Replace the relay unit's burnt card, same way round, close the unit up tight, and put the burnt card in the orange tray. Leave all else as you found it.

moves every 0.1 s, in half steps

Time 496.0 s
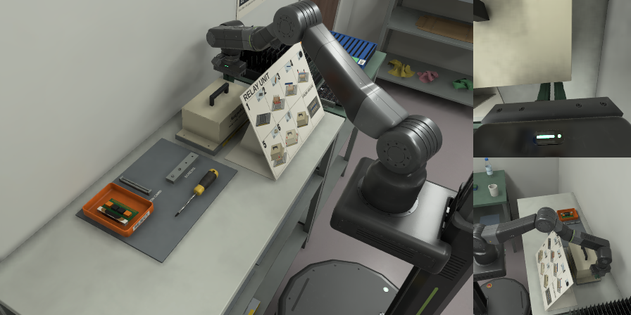C542 R505722586497600494414500551007e550620519

hold
hold
hold
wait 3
R499506498
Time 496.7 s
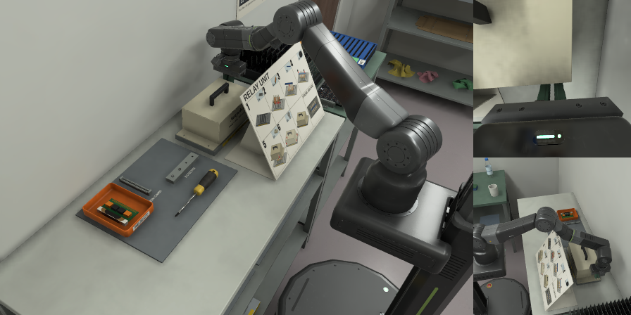C542 R505722585497600494414500551007e550619518

R499512498
R501512497
R501506497
R501504497
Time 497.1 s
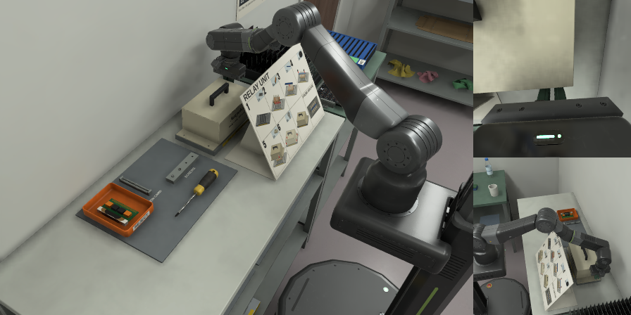C542 R505724585497600494414500551007e549621519

R501504497
R501506497
R501506497
hold
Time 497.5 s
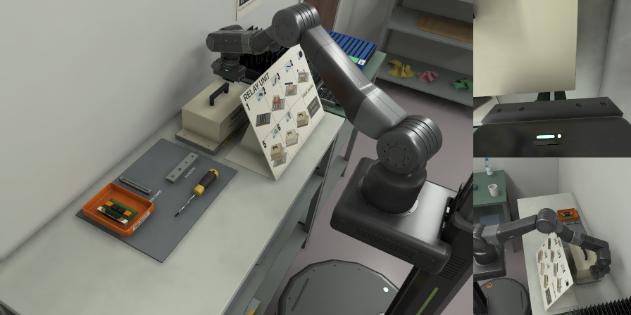C542 R505726585497600494414500551007e549622519

hold
R502498499500500500512
hold
hold
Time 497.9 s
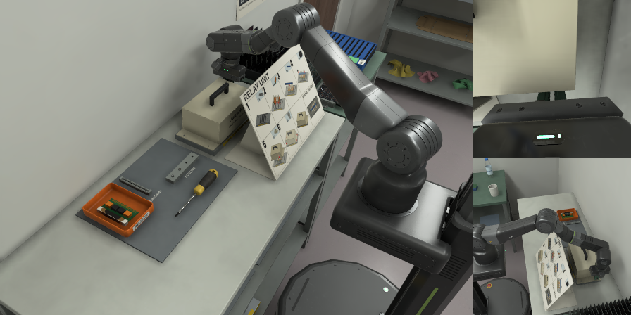C542 R505726585497600494414500551013e549622519

hold
hold
hold
R499474496
R499446496
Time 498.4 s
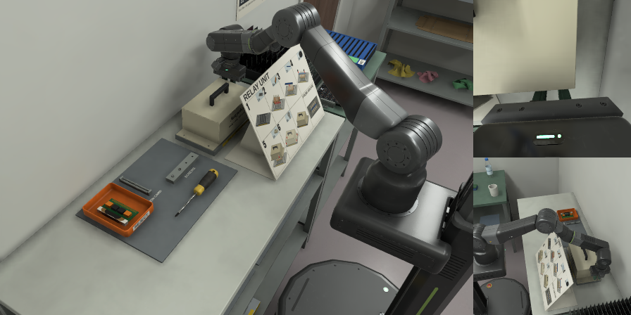C542 R505724585497600494414500551019e549621519

R501416497
R500402496500502500500
R496396484500512500500
R490404467499526498500
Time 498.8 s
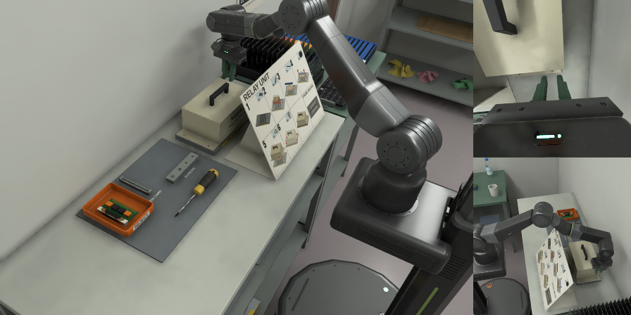C542 R505705584496600494416500554019e552610515

R480424441500548496500
R470446417500568494500
R467460405500576494500
R469466403502580495500
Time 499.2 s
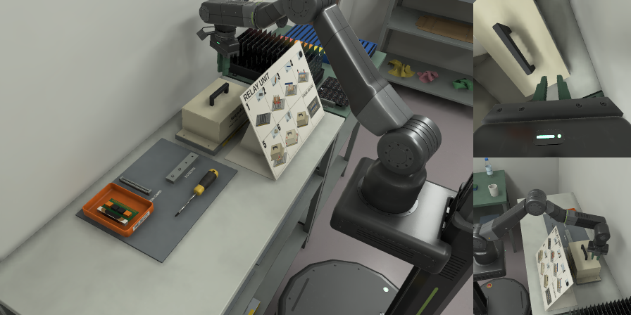C542 R500693571497600496442502582019e552597503

R468476401502582495500
R465486400500580496500
R465496400500580496500
R465500400503582497500
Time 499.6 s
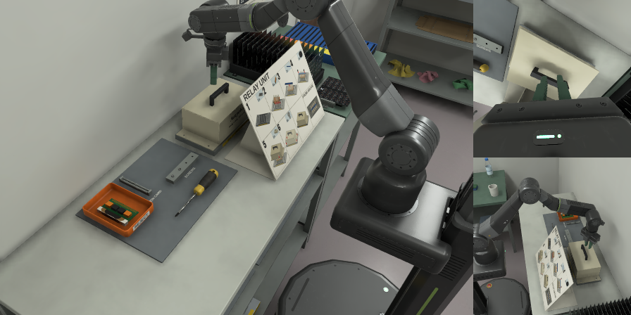C542 R491689548499600498506502600019e551589490

R468508401503582497500
R469518403502582499500
R470536407502582499500
R471546410504582499500
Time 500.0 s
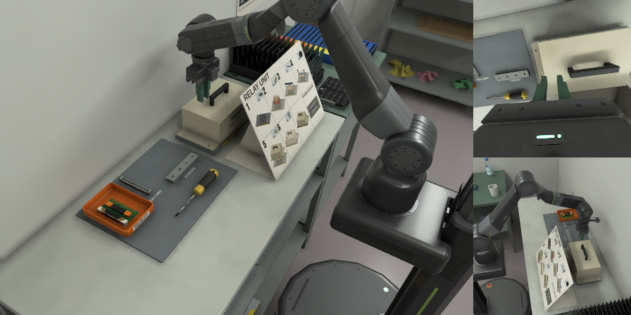C542 R484693527500600501562499579019e547586479

R471552415504580499500
R471554417504580500500
R473558416503580501500
R473556416503580501500
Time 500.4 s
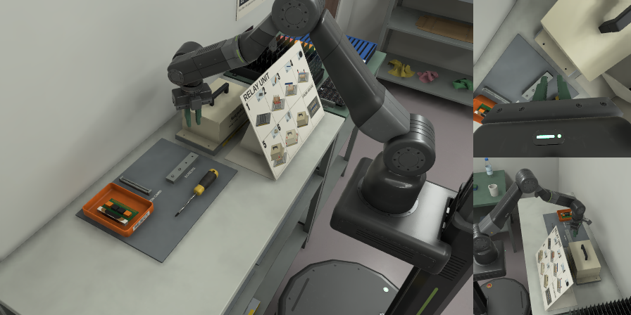C542 R478705509502600503595497530019e540590470

R473558416505580502500
R472556419505580502500
R476552424505574502500
R478544434505566502500
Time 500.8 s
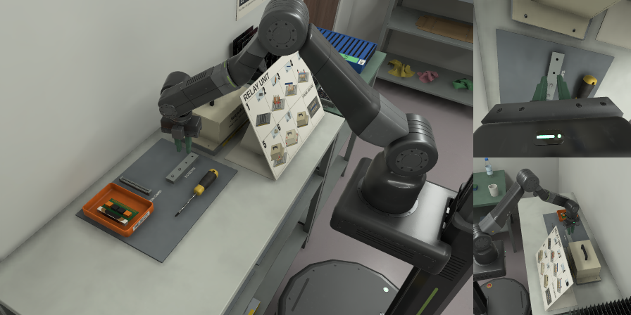C542 R472718491503600505596498473019e532597461

R486532450503548503500
R491520469501530502500
R497508486501516502500
hold
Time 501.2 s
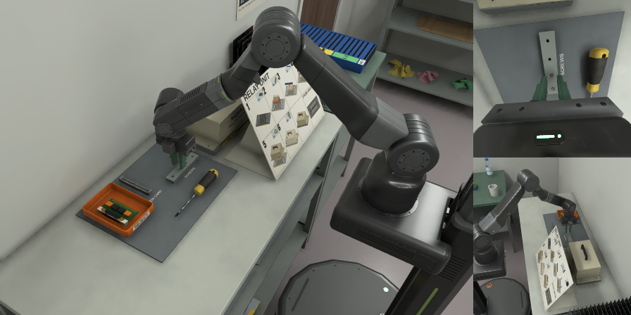C542 R469723484504600506586500449019e529600456

hold
hold
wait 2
R503498503
hold
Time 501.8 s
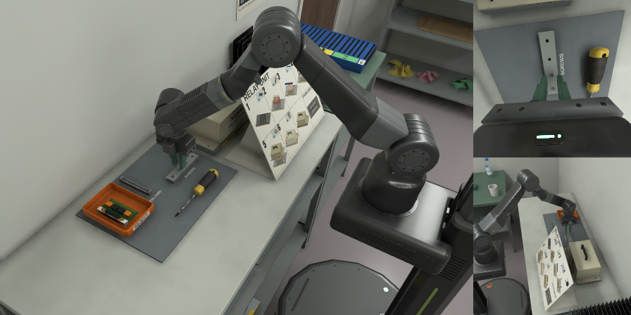C542 R469723484504600506586500449019e529600456

R503500503
hold
R503498501
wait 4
R503510501
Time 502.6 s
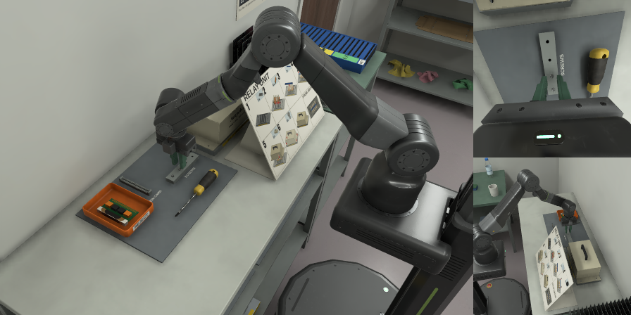C542 R469723484504600506586500449019e529600456

R503522503
R503524503
R501516502
R503508501
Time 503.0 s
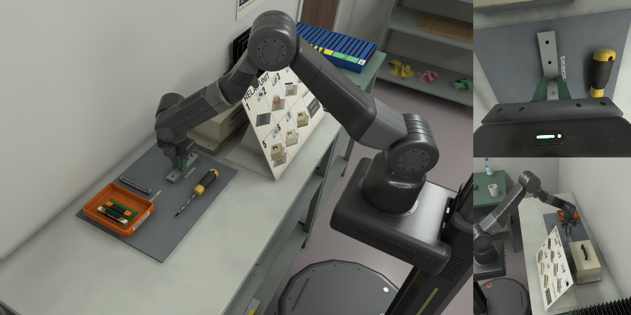C542 R469728484504600506586500449019e527603457

R503502501
hold
R503500501500500500481
hold
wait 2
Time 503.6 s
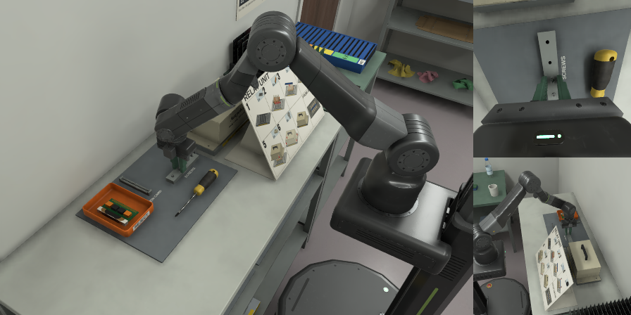C542 R469728485503600506586500449009e527603457

hold
hold
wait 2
R502492499
R502484499
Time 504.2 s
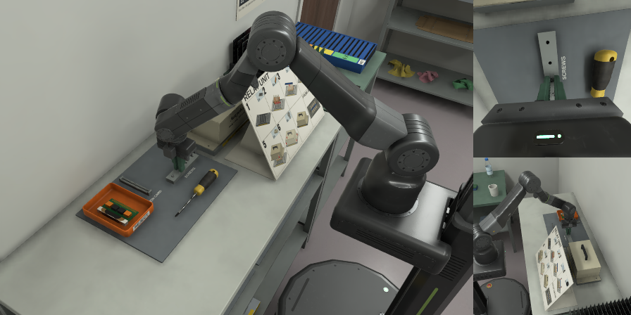C542 R469728485504600506586500449008e527603457

R502480499
R503478501
R502470506
R502464516
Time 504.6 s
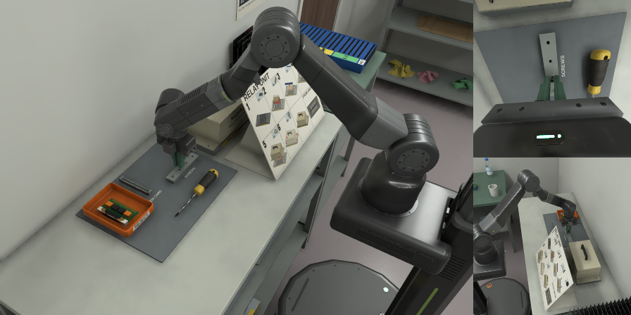C542 R469723485503600506586500449008e529600457

R502472546
R501484578
R503492595
R502494597
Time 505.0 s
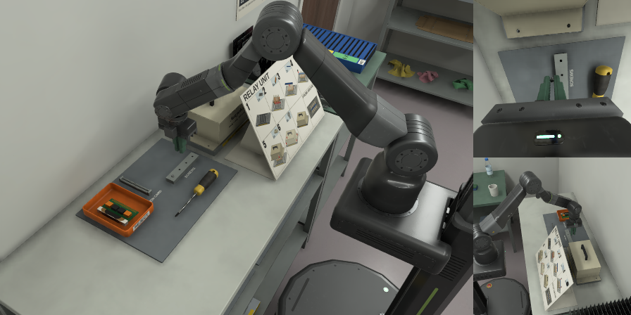C542 R469719499504600506586500449008e530600465

R503494595
R503496595
R502500587
R501506572
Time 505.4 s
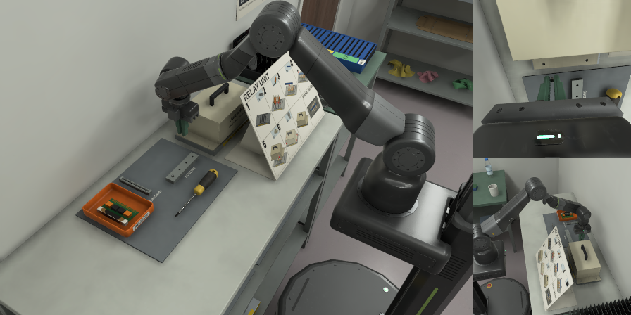C542 R469719519504600506586500449008e530605476

R501512542
R502518518
R501512504
hold
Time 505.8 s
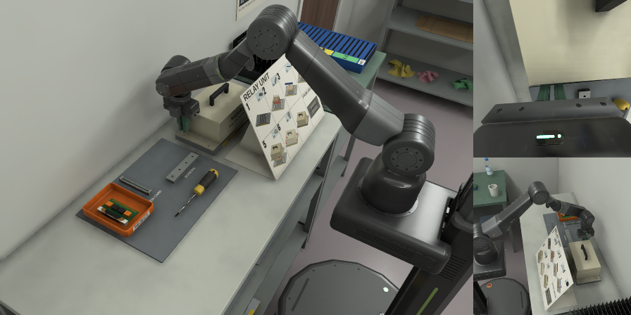C542 R469722525504600506586500449008e529609480

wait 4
R501500497
hold
hold
hold
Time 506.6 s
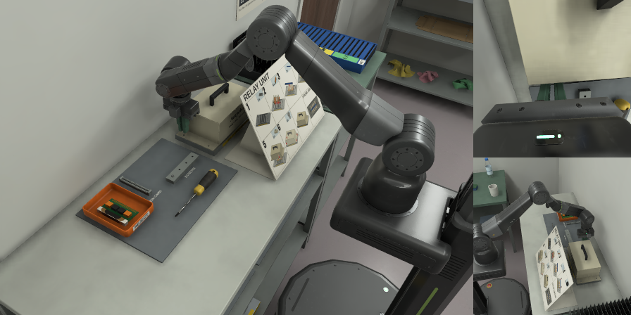C542 R469722525504600506586500449008e529609480

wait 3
R502504499
R502510499
R502512499
R502508499
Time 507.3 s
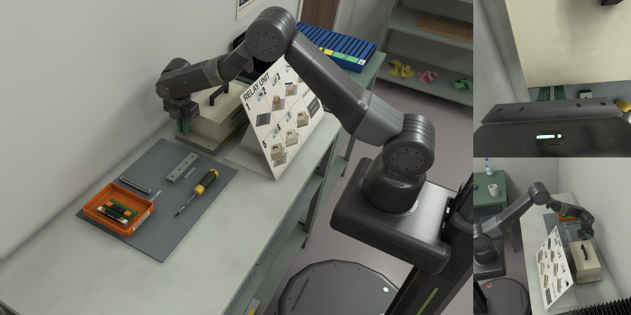C542 R469724525504600506586500449008e528610480

R502504499
R502502499
R502504499
R502506499
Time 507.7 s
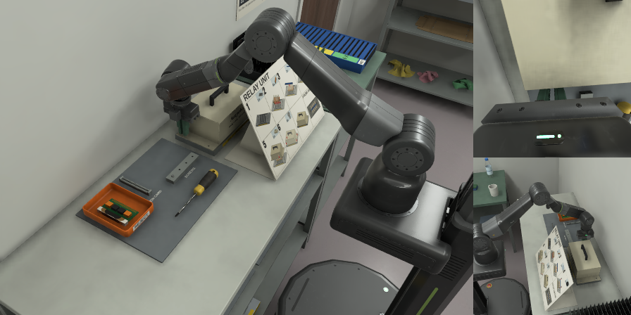C542 R469725525504600506586500449008e528611480

hold
hold
hold
R502498499500500500512
hold
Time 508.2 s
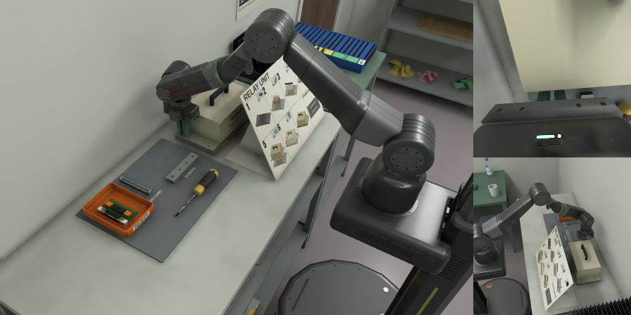C542 R469726525504600506586500449007e528611480

hold
hold
hold
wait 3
R502480495
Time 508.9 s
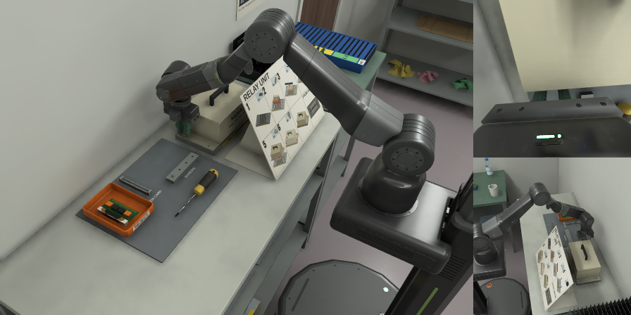C542 R469726525504600506586500449019e528611480

R500464483
R497470450
R495490417
R492500398
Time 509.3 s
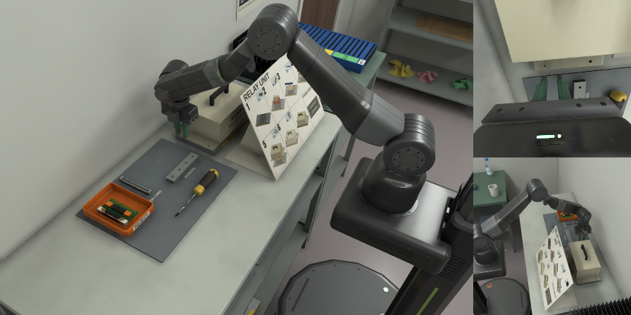C542 R468721515504600506586500449019e529606474

R493504394
R493506394
R491504395
R493504400
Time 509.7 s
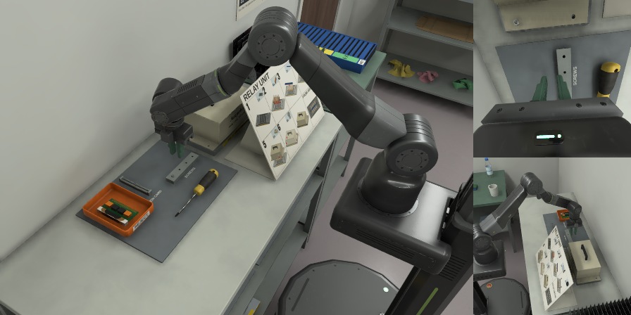C542 R466722492504600506586500449019e528603461

R494504408
R496502431
R499500456
R501500480
